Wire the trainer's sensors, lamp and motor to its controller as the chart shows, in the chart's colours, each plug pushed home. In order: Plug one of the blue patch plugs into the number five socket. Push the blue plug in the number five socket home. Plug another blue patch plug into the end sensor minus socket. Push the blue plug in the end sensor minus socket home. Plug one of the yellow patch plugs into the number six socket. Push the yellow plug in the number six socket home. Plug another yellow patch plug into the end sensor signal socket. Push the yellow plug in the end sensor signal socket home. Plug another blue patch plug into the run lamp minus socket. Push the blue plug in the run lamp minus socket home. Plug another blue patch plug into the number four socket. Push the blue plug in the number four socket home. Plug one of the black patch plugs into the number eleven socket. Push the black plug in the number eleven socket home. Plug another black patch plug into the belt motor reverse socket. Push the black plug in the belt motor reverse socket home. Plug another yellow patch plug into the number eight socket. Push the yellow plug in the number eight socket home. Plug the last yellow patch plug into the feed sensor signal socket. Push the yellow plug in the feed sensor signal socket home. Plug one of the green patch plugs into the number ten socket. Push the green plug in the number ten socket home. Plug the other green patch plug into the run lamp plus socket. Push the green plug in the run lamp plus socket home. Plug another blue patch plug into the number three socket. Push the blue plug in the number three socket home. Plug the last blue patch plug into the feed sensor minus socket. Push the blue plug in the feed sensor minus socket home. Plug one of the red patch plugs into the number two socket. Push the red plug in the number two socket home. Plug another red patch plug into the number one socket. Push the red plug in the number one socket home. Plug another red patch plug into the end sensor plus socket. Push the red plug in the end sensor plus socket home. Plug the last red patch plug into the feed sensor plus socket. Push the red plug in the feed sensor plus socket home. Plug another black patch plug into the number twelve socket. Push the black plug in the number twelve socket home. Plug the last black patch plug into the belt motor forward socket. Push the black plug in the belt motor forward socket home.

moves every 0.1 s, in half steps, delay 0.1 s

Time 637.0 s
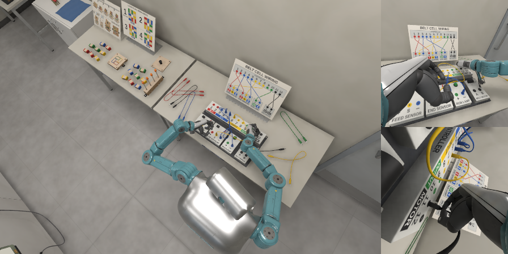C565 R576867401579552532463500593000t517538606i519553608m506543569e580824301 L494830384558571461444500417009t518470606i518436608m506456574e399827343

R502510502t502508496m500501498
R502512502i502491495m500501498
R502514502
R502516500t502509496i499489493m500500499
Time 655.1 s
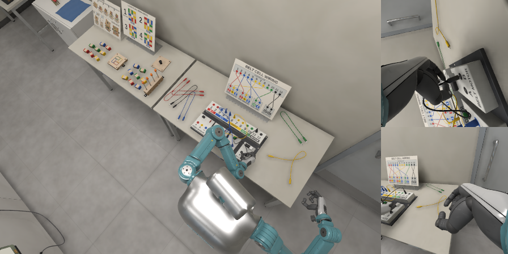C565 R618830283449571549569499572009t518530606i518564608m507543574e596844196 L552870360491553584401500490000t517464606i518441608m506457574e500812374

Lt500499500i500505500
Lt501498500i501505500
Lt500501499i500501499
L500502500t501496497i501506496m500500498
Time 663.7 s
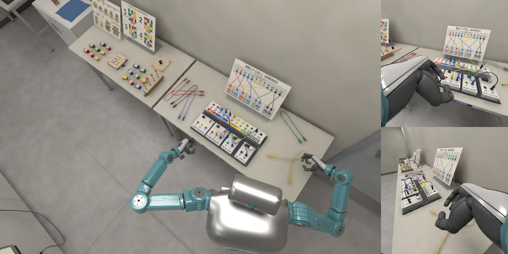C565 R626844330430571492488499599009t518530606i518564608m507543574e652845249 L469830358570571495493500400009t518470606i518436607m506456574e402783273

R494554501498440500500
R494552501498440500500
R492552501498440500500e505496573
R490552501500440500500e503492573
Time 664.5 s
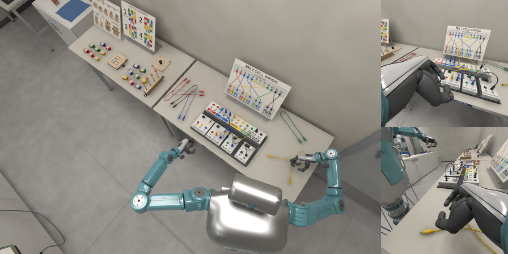C565 R624865328458569441419501558009t518530606i518564608m507543574e656840273 L469830358570571495493500400009t518470606i518436607m506456574e402783273

R487572488498448502500e484492563
R488572486498454500500e479498554
R490562487498462500500e481500540
R491550489500472500500e487502529
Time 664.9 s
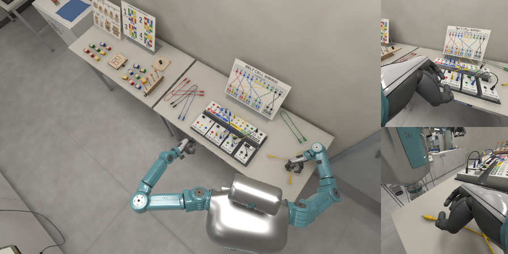C565 R622881325484567427402500522009t518530606i518564608m507543574e652838288 L469830358570571495493500400009t518470606i518436607m506456574e402783273

R495528493e492500513
R498510496500496500500e498498504
R500502498
hold
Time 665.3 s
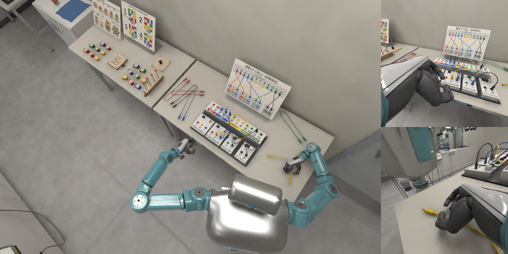C565 R622885323488566426401500516009t518530606i518564608m507543574e651838290 L469830358570571495493500400009t518470606i518436607m506456574e402782273

hold
hold
hold
R497504477502506498500e522492470
R494508453502510498500e537486444
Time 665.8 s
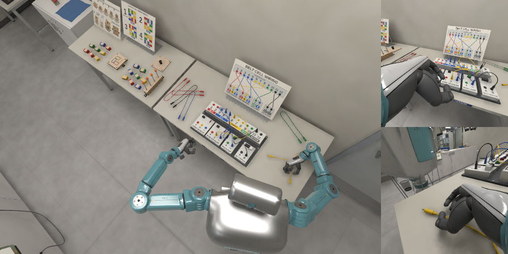C565 R621885322487567427401500517009t518530606i518564608m507543574e652837288 L469830359570571495493500400009t518470606i518436607m506456574e402783273

R491514443500512500500e534488438
R492518451500510500500
R494522469500506500500
R496524483
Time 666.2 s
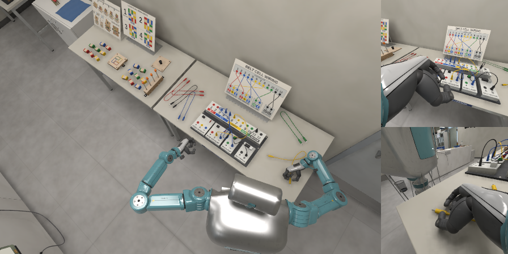C565 R619889312483568428403501523009t518530606i518564608m507543574e657836278 L469830358570571495493500400009t518470606i518436607m506456574e402783273

R499520492
R500514496
R500508500
hold
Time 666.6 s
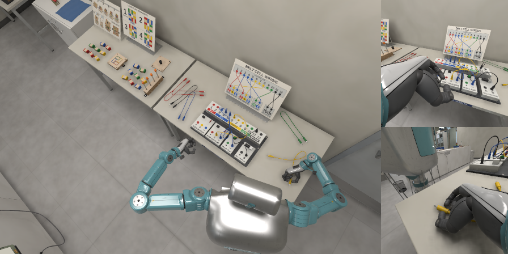C565 R619891311482568429403500524009t518530606i518564608m506543574e657837277 L469830358570571495493500400009t518470606i518436607m506456574e402783273

hold
Rt499504500i500496500
Rt499505500i500495500
hold
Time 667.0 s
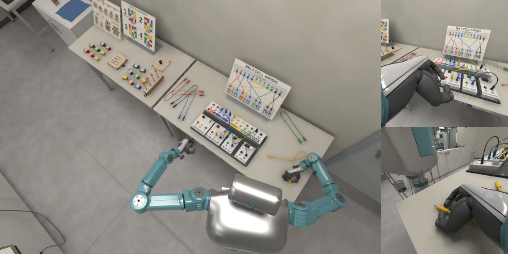C565 R619891312482568429403500524007t518531606i518562608m506543574e657837277 L469830358570571495493500400009t518470606i518436607m506456574e402783273

Rt499498500i500495500
Rt499498500i500499500
Rt499501499i500498499m500500499
R502508498t500504498i501497498m500500497
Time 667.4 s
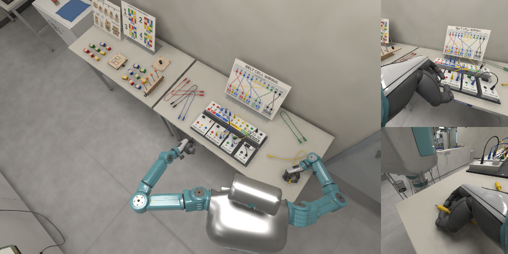C565 R619891312482568429403500524004t518532606i518559607m506543574e657837277 L469830358570571495493500400009t518470606i518436607m506456574e402783273

Rt500505498i501496498
Rt500506498i501495498m500500497
Rm500500497
Rm500500497
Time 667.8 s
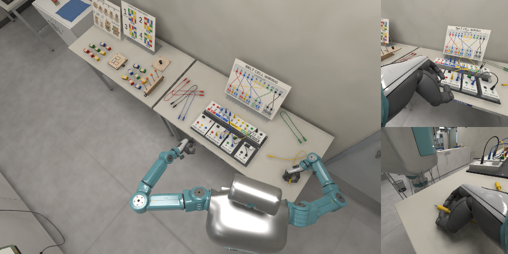C565 R619891312482568429403499524003t519533606i519558607m506544572e657837277 L469830358570571495493500400009t518470606i518436607m506456574e402783273

Rm500500497
Rm500500497
hold
R500488498t500508496i501492496m501500497
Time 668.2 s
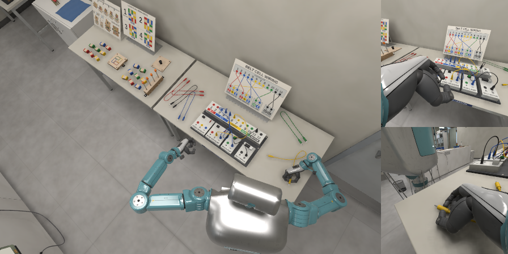C565 R619891312482568429403500524003t519534606i519558607m506545568e657837277 L469830358570571495493500400009t518470606i518436607m506456574e402783273

R500462502500502498500t500509496
R492432513504502497500t500507497i501493497m500500497
R483410528511502495500t500504499i501496499m500500497
R475398543515504494500t500503499
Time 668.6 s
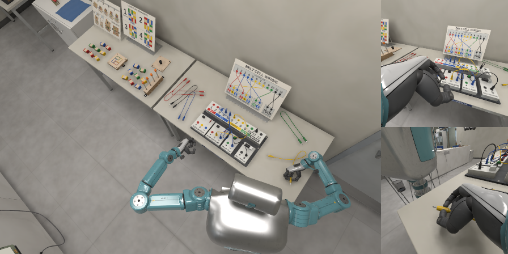C565 R617879314484571432403501525001t518535606i519557607m506545565e660832276 L469830358570571495493500400009t518470606i518436607m506456574e402783273

R470394553517506494500m500500498
R464398562519506494500
R459404570521506494500t501504499
R455412577525508495500i500495498e487480559
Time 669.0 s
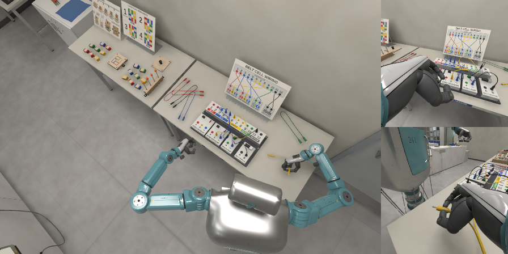C565 R611860326485579441404502528001t518535606i519557608m506545563e661828280 L469830358570571495493500400009t518470606i518436607m506456574e402783273

R450420583527510493500
R447430588529510489500t501505498i501495497
R443438592534510488500t501506497i501494496
R440448596536512486500t501508497i501493496
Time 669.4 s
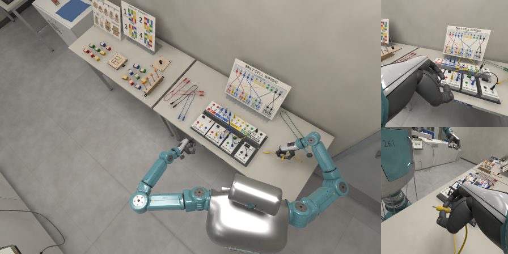C565 R599843347488592463407502536001t518535606i519557608m506545563e655823298 L469830358570571495493500400009t518470606i518436607m506456574e402782273

R438460597538512482500t501508496i501492495
R436472599541514479500t501509496i502491495
R434482601545514477500t501510495
R433496603547512475500
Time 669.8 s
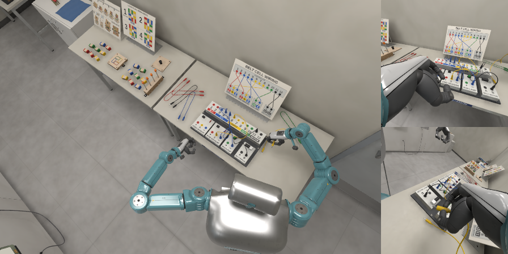C565 R585836368499600491411503545001t518535606i519557608m506545563e645819312 L469830358570571495493500400009t518470606i518436607m506456574e402782273

R433508603547512473500i502490494
R432520601548512471500
R432532601548512469500
R434546597546510469500
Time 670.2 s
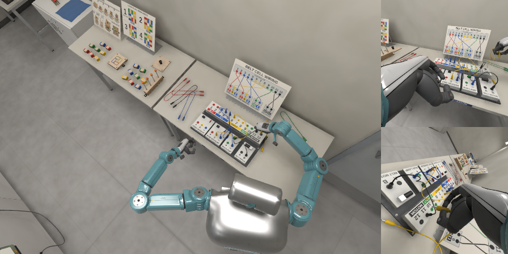C565 R571839391520595523416504554001t518535606i520557608m506545563e631817323 L469830358570571495493500400009t518470606i518436607m506456574e402782273

R437556593544510471500
R439570587542508473500
R444584582540506472500
R454590569535506476500
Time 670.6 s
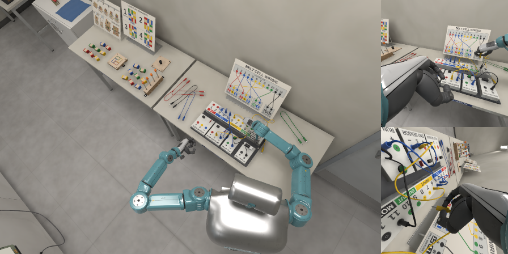C565 R559852411539579547420504560001t517535606i520557608m506545563e614822328 L469830358570571495493500400009t518470606i518436607m506456574e402782273

R466590552528504481500t502510496e434536500
R478580534522502486500e450532496
R485566520517502490500
R493544509511500493500
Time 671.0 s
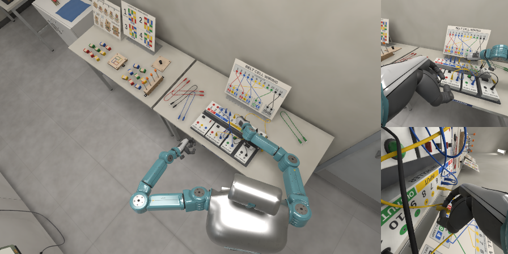C565 R554865419548567557422502563001t518535607i520557608m506545563e604827328 L469830358570571495493500400009t518470606i518436607m506456574e402783273

Rt501511494
R502508500t501509496i500492496
Rt500506497i499495497
Rt501505497
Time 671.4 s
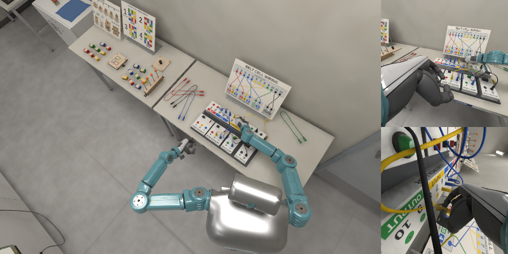C565 R553869420549564559422501563001t517535606i519557608m506545563e600830327 L469830358570571495493500400009t518470606i518436607m506456574e402783273

Ri500495497
Rt501505498
hold
hold
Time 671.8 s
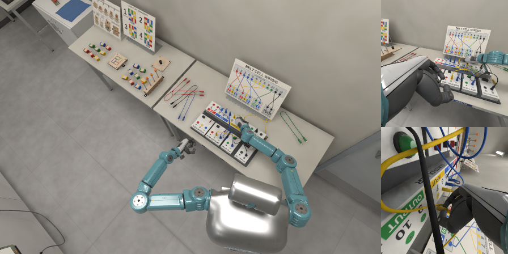C565 R553869420549564559422501563001t517535606i518557608m506545563e600830327 L469830358570571495493500400009t518470606i518436607m506456574e402783273

hold
hold
R497494496508504501500
R493488491514506502500
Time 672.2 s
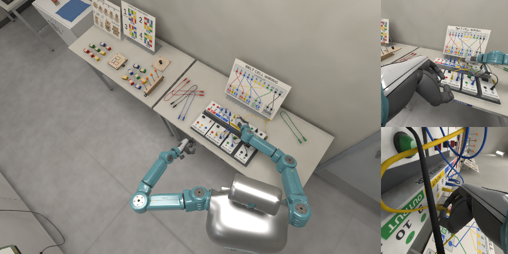C565 R553869420549563560423500564001t517535606i518557608m506545563e601830327 L469830358570571495493500400009t518470606i518436607m506456574e402783273

hold
R498502498504502498500
R500510500
R498512500
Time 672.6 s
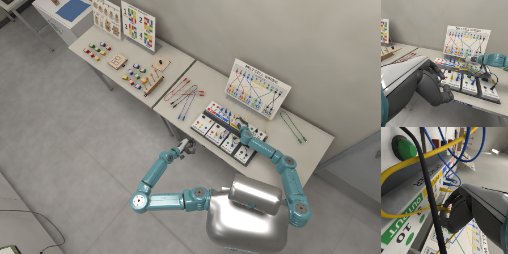C565 R552868419551560562424497565001t517535606i518557608m506545563e600832326 L469830358570571495493500400009t518470606i518436607m506456574e402783273

R500510500
R500510500
hold
hold
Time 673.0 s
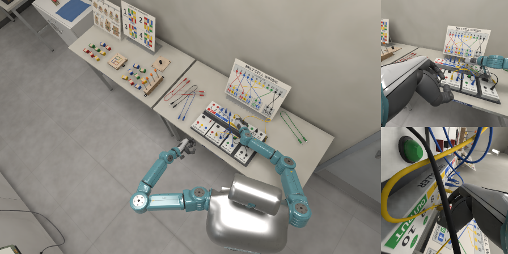C565 R552870419551560562424497565001t517535606i518557608m506545563e600833326 L469830358570571495493500400009t518470606i518436607m506456574e402783273

hold
R502504500t501506497i501494497
R502508500t501507496i501493496
R502510500t501508496i501492496
R502510500t502509496i502491495
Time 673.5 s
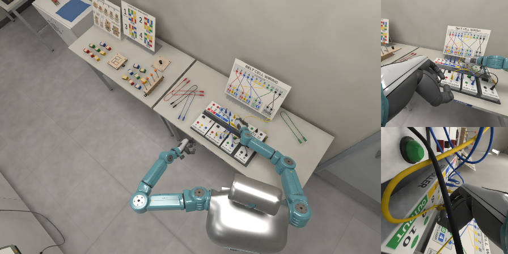C565 R552870419551560562424497565001t517535606i518557608m506545563e600833326 L469830358570571495493500400009t518470606i518436607m506456574e402783273

R502512500t502510495i502490494
Rt502511495
hold
R502506498
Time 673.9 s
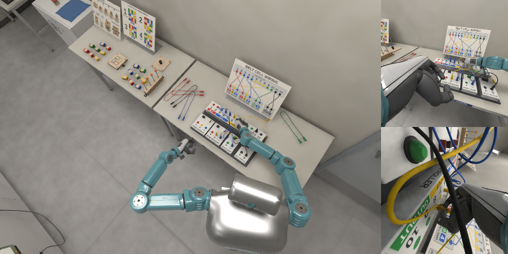C565 R552871419551560562424497565001t517535606i518557608m506545563e600833326 L469830358570571495493500400009t518470606i518436607m506456574e402783273

hold
hold
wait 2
Rt502508496i502492495m500500501
Rt501503499i500498498m500499505
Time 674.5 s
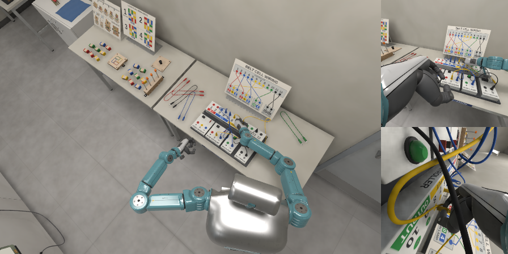C565 R552872419551560562424497565000t517536606i518557608m506545563e600833325 L469830358570571495493500400009t518470606i518436607m506456574e402783273

Rt501497500i500504499m500498508
Rt500496501i499505500m500500506
Rt500495501i499505500m500500503
Rm500500502
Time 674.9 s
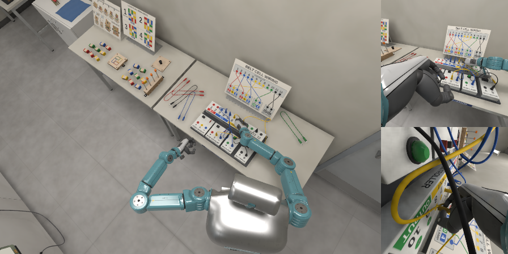C565 R553872419551560562424497565005t517533606i518561608m506544570e600833325 L469830358570571495493500400009t518470606i518436607m506456574e402783273

R500488502502498498500t500499500i500501500m500500502
R500472502505498493500m500500502
R500468502505498491500m500500502
R500478502505496489500m500500502
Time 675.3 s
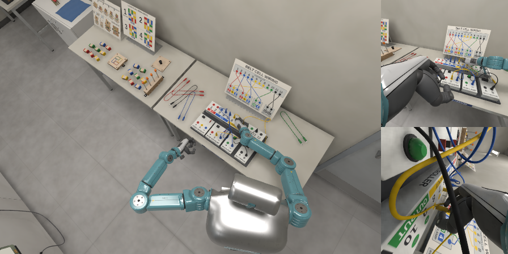C565 R553869419552557564423498564007t517531607i518563608m506544572e600832326 L469830358570571495493500400009t518470606i518436607m506456574e402783273

R500490502
hold
hold
R500500500
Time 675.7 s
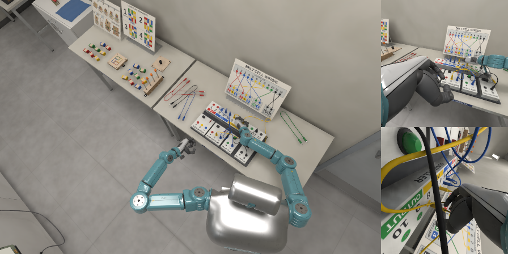C565 R553866419553554566422500563007t517531606i518563608m506544574e600832326 L469830358570571495493500400009t518470606i518436607m506456574e402783273

hold
Rt500504500i500496500
R500500500500500498500t500505500i500495500
hold
Ri500495500
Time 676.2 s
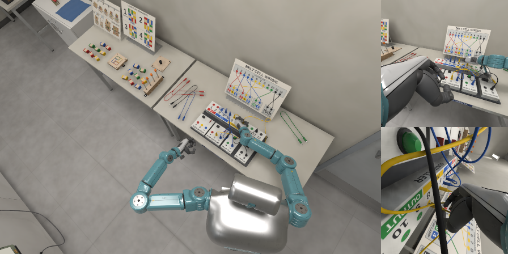C565 R553866419554553566422500563002t517535606i518560608m507544574e600831326 L469830358570571495493500400009t518470606i518436607m506456574e402783273

Ri500495500
Rt500501500i500495500
Rt501502500i501495500
R500500500t500499499i500499499
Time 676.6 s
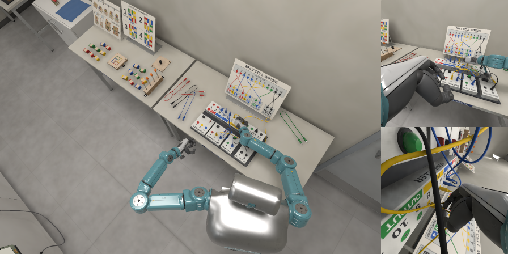C565 R553866419554553566422500563000t517536607i519555608m507544574e600831326 L469830358570571495493500400009t518470606i518436607m506456574e402783273

Rt501504497i501495497m500500499
R500502500t501508495i502492495m500500497
R500506500t501506497i501494497
R502510498t500505498m500500497
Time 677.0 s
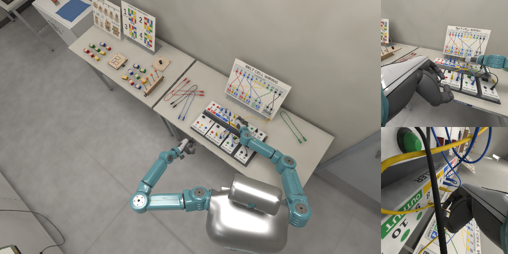C565 R553866420554553566422500563000t518536606i519554608m507544573e600831326 L469830358570571495493500400009t518470606i518436607m506456574e402783273

R504512498500500500500t500506497i500493496m500500497
R504512498t501507497i502492496m500500497
Rt501508496i502491495m500500497
Rt501509496m500500497
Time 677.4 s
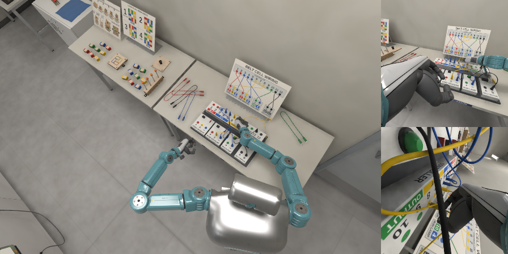C565 R553866419553552566422499563000t518537606i520554608m507544568e600832326 L469830358570571495493500400009t518470606i518436607m506456574e402783273

Rt500511494i500489493m500500497
Rt500511494m500500497
hold
R506516499m500501498
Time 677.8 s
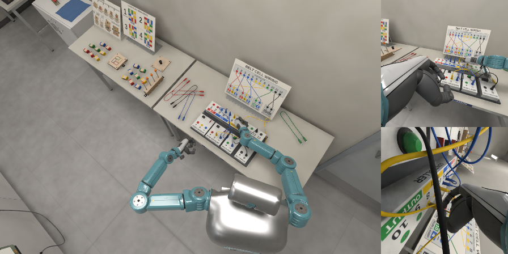C565 R552866420553552567422499563000t518536606i521554608m507544564e600832326 L469830358570571495493500400009t518470606i518436607m506456574e402783273

R508518501
R508520499
R508522499
hold
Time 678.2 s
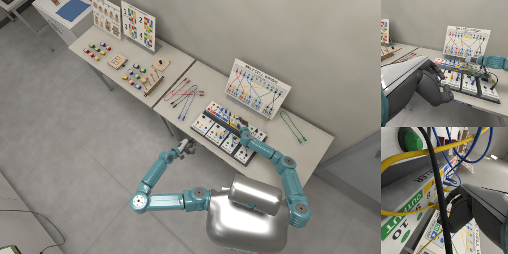C565 R553867420553552567422499563000t518536606i521554608m507545563e600832326 L469830358570571495493500400009t518470606i518436607m506456574e402783273

hold
hold
hold
hold
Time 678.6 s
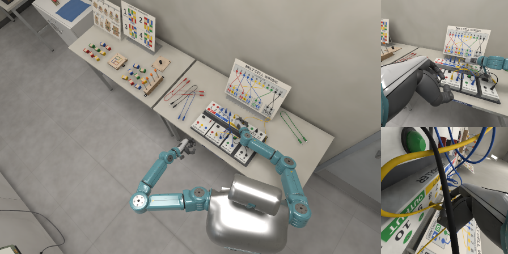C565 R553868420553553567422499563000t518536606i521554608m507545563e600832326 L469830358570571495493500400009t518470606i518436607m506456574e402783273

R504506498
R500500500500500498500t501508496i500491495m500500501
R500496500t500501500i499499497m500499505
R500492498t499494501i498508499m500500506
R497478494t499492500i498511499m500498508
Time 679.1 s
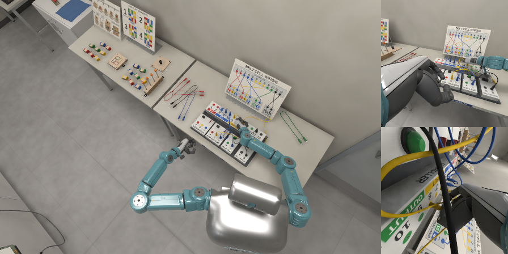C565 R553867420553552567422499563000t518537606i521554608m507544565e600832326 L469830359570571495493500400009t518470606i518436607m506456574e402783273

R491468489t499492500i497511501m500500507e509486507
R490460487t500496500i498505501e509482509
R489458489t500499500
R493470493
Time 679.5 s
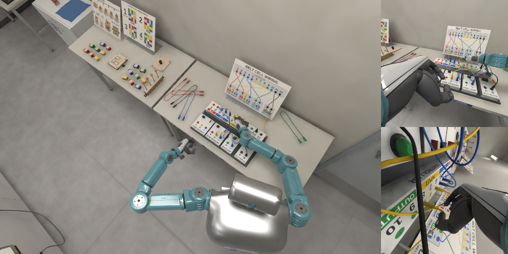C565 R551860417553552567422499563011t517528606i517566608m507544574e602829327 L469830359570571495493500400009t518470606i518436607m506456574e402783273

hold
hold
hold
Rt500499501i500501502
Rt500493509i498509510
